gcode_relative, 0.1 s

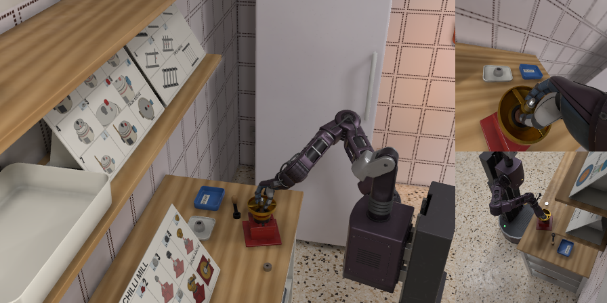R 467 -128 141, 14 27 -95, 88 -47 0, 23, tips 13 21 105, 20 56 105, 5 57 105, -9 34 55, -18 33 50. Base. Camera -122 1212 1281, 40 -75 -53, -89 -46 -3

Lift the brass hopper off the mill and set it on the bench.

G91 G1 X0.0 Y0.0 Z0.0 A0.0 B0.0 C0.0 S6.4
M100 (thumb) 0.4 1.6 -0.4
M100 (index) -0.1 -1.4 -0.6
M100 (middle) -0.3 -1.3 -0.6
M100 (little) 0.9 0.0 -0.4
